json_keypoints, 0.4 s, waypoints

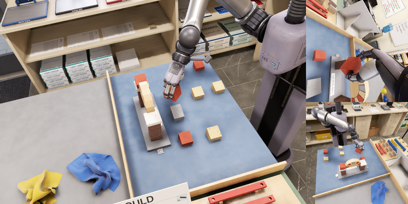R 573 -47 234, 9 -15 -98, 87 49 0, 43, tips 13 11 104, 20 66 105, 6 66 105, -8 36 47. Base. Camera 898 499 868, -27 -63 -73, -86 49 -10
{"arm": {"points": [563.0, -28.4, 352.6, 546.0, -62.3, 234.5, 600.5, -31.5, 234.4], "thumb": [12.7, 10.5, 104.4], "index": [19.9, 65.8, 105.1], "middle": [5.8, 65.7, 104.8], "ring": [-8.3, 35.7, 47.1]}, "base": [0.0, 0.0, 0.000]}

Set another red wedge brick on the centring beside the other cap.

{"arm": {"points": [652.4, -10.3, 344.4, 627.5, -30.3, 226.3, 675.3, -33.7, 226.5], "thumb": [14.4, 32.6, 100.3], "index": [18.8, 54.4, 103.2], "middle": [5.4, 54.4, 101.9], "ring": [-8.3, 35.7, 47.0]}, "base": [0.0, 0.2, 0.000]}
